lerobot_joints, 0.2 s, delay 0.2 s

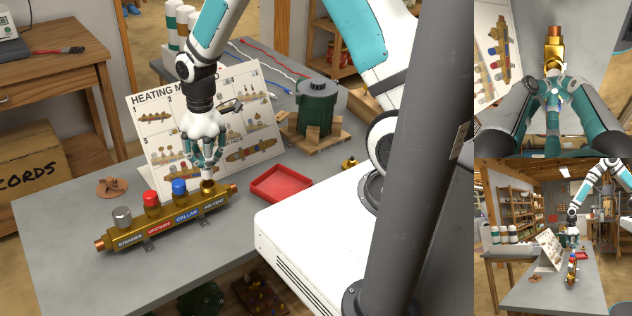R joints -12 32 113 0 35 -114, 536 105 167, 0 0 -100, -60 80 0, 7, tips 0 -9 146, 10 -3 147, 8 11 146, -8 10 146, -9 -2 148. Torso joints 783. Base. Camera -226 469 783, 70 -41 -59, -53 -85 -4
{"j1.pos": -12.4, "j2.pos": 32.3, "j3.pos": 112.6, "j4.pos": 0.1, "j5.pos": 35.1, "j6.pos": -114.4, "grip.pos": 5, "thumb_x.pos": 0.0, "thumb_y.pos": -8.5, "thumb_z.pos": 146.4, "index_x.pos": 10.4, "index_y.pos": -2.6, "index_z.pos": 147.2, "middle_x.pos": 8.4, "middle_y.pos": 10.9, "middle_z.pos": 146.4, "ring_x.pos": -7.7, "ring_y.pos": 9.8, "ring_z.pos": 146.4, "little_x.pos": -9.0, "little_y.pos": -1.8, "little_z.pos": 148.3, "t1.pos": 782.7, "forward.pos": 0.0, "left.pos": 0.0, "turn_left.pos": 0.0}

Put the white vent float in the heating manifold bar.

{"j1.pos": -12.2, "j2.pos": 36.4, "j3.pos": 112.1, "j4.pos": 0.1, "j5.pos": 31.4, "j6.pos": -114.6, "grip.pos": 0, "thumb_x.pos": 0.0, "thumb_y.pos": 7.0, "thumb_z.pos": 136.2, "index_x.pos": -11.6, "index_y.pos": 4.4, "index_z.pos": 132.1, "middle_x.pos": -5.2, "middle_y.pos": -6.9, "middle_z.pos": 132.5, "ring_x.pos": 5.2, "ring_y.pos": -6.9, "ring_z.pos": 132.6, "little_x.pos": 16.9, "little_y.pos": 3.4, "little_z.pos": 130.3, "t1.pos": 782.7, "forward.pos": 0.0, "left.pos": -0.1, "turn_left.pos": 0.0}
